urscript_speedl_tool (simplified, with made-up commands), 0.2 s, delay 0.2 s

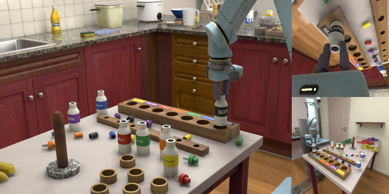R 215 363 1112, 0 100 0, -88 0 -48, 22. Camera 506, -1 31 95, 100 3 0

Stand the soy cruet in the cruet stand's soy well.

speedl(in_tool([-0.002, 0.001, 0.075, 0.00, 0.00, 0.00]), a=5)
rq_move(255)
